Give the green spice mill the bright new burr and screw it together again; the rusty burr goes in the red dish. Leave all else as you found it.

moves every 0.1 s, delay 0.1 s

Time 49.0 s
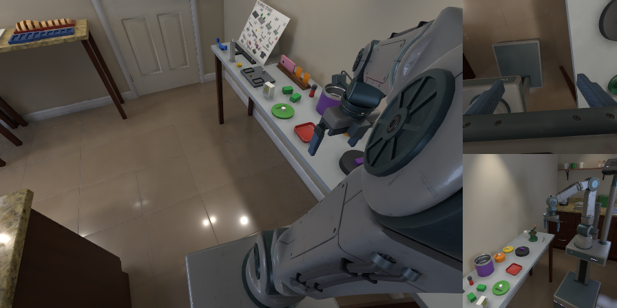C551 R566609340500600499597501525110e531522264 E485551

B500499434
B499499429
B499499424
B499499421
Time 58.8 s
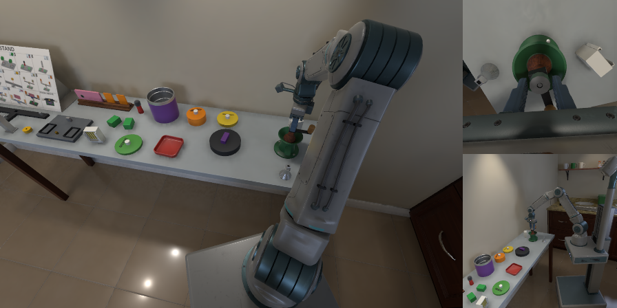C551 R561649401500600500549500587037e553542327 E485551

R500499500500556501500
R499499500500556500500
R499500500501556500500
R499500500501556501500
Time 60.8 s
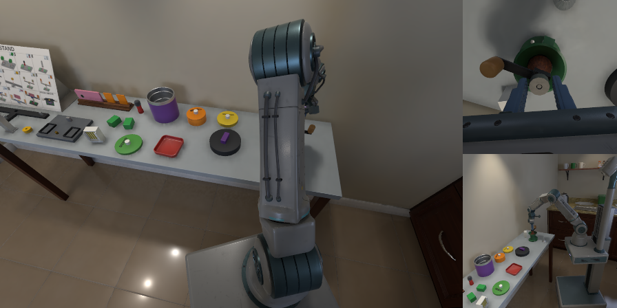C551 R561648401500600501402501478037e521545336 E485551

R500500500500501500500
R500500500500500500463
hold
hold
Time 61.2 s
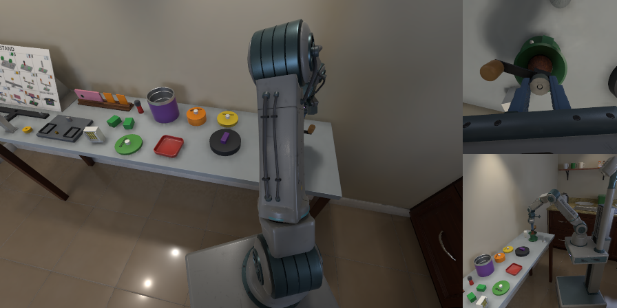C551 R562648401500600501402500481027e521545336 E485551

hold
R499500500500497500500
R500500500500485500500
R500500500499471500500
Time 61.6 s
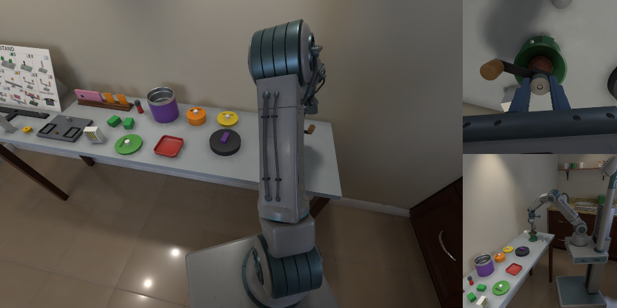C551 R562648401500600501403501477027e521545336 E485551

R500500500499458500500
R500500500500448500500
R500500500500444499500
R500500500499444499500
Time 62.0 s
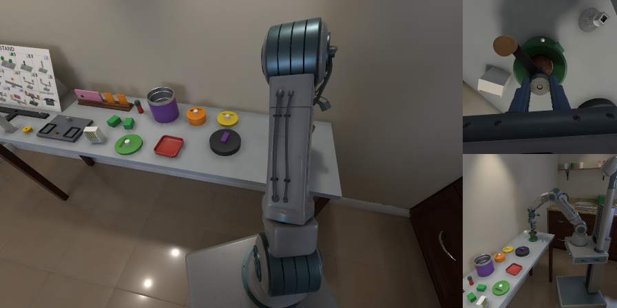C551 R562648401500600501437500422027e526543334 E485551

R500500500500444499500
R500500500500444499500
R500500499500444499500
R500500499500443499500
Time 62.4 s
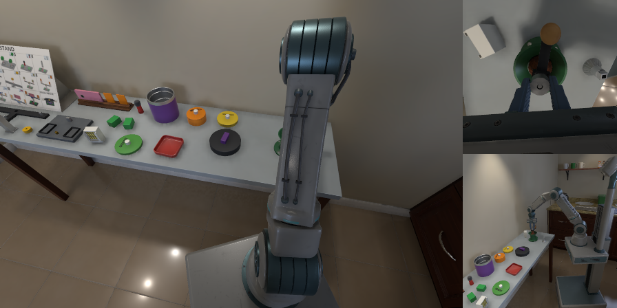C551 R561648402499600500515501401027e532542332 E485551

R500500499499443499500
R500500499499444499500
R500500499500444499500
R500500499499444498500e516499495
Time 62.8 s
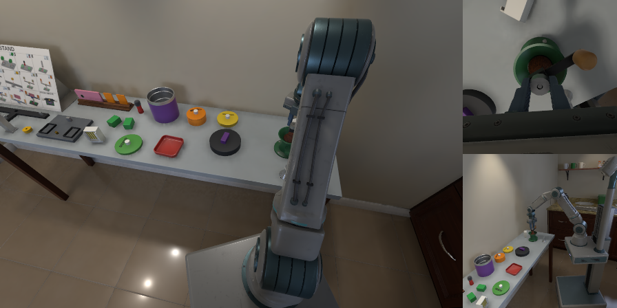C551 R561648402499600500584501445027e539541330 E485551

R501500499499444498500
R501500499499444499500
R501500499499443498500
R501500499500443498500
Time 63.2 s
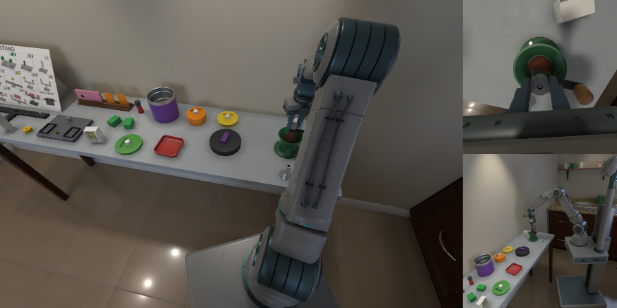C551 R561648402499600500597501526027e546541329 E485551

R501500499500444498500
R502500499500444498500
R502500499500444498500
R502500499500445498500
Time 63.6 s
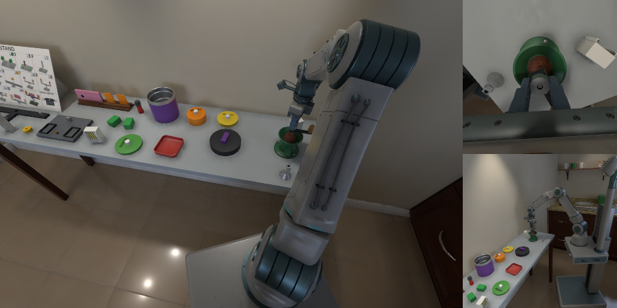C551 R561648402499600500545501589027e552542327 E485551

R502500499500452498500
R502500499500463499510
R502500499500479499500
hold
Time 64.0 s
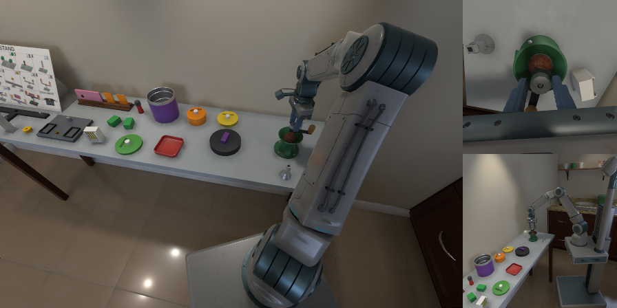C551 R561648401499600500484500599037e557543326 E485551

R500500501500499499500
hold
hold
hold
R500500499500515500500
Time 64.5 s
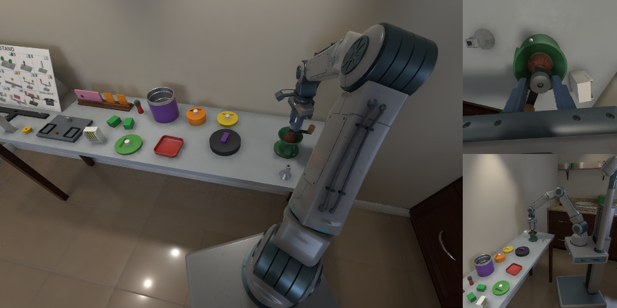C551 R562648401500600500481500598037e557543326 E485551

R500500499500531500500
R499500500501543500500
R499500501501551501500
R499500500501556501500
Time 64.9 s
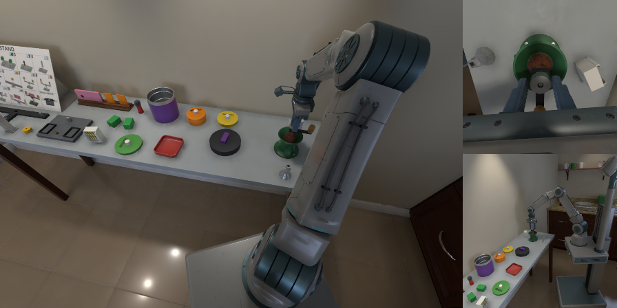C551 R562648401501600500520500598037e554542326 E485551

R500500500500557500500
R500499500500556500500
R500499500501556501500
R500500500501556501500
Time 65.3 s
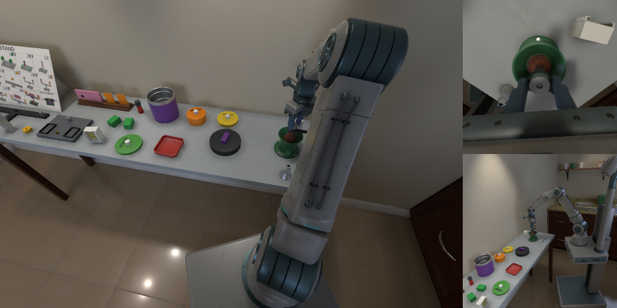C551 R562648401500600499586500551037e548541328 E485551

R499500500501556501500
R499500500500556500500
R500500500500556500500
R500500500500556501500
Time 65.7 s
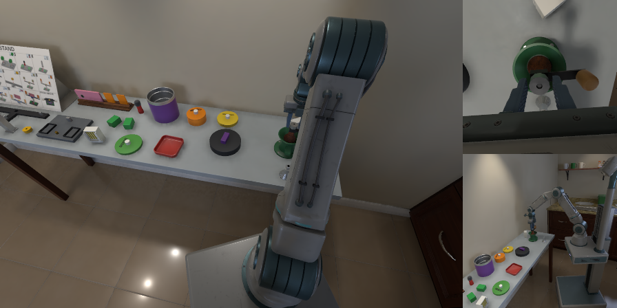C551 R561648401500600500596500471037e541541330 E485551

R500500500501557501500
R500500500501556500500
R499500500500556500500e488501503
R500500500500556501500
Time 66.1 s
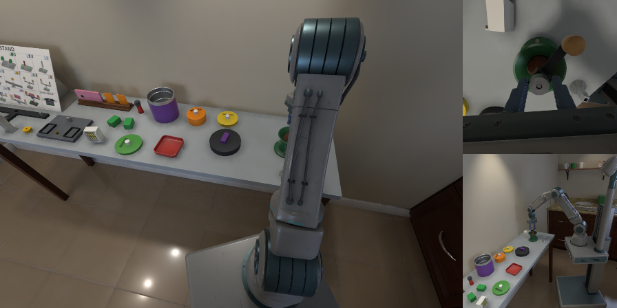C551 R562648401500600500542500409037e535541331 E485551

R501500500500556501500
R499500500500556500500
R499500500500556500500
R500500500501557500500
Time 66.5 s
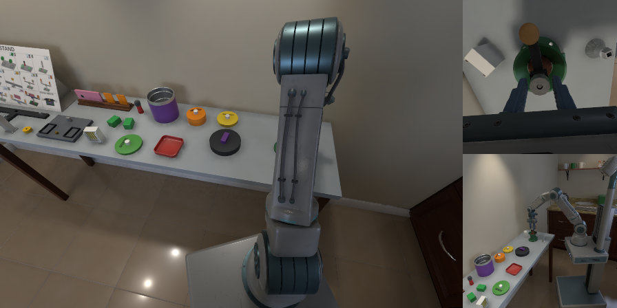C551 R561648402500600500461500408037e529543333 E485551

R500500500501555500500
R499500500500547500500
R500500499500537501500
R501500500500522500500
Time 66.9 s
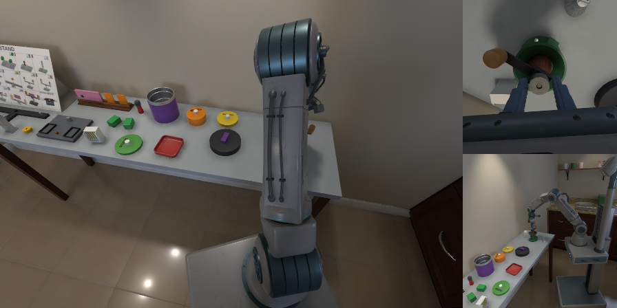C551 R561648402500600500407500463037e522544336 E485551

hold
hold
R500500500500499500463
hold
